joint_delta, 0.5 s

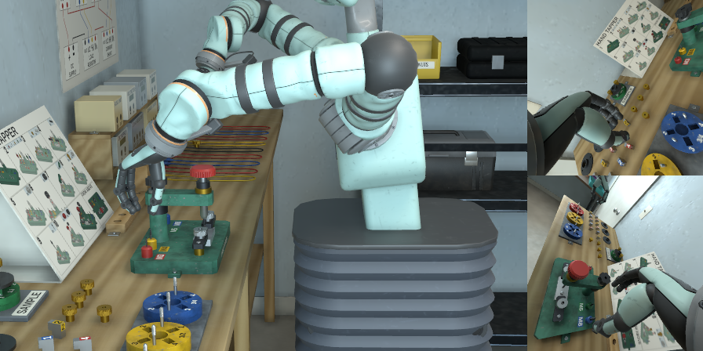R joints 112 68 -79 131 105 -64 62, 383 -46 254, 1 0 -100, 64 76 1, 62, tips 13 2 104, 20 76 105, 6 77 105. L joints 60 124 -62 113 138 -48 -6, 403 453 219, 0 0 -100, -94 34 0, 19, tips 13 -24 105, 20 -55 105, 5 -55 105. Torso joints 253. Base. Camera 127 1760 617, 6 -96 -26, -100 -6 -1

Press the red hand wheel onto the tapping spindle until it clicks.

R490562515493566494416499t500500500m500500500 L500500500499499500500501t500501500i500500500m500500500 B500500500
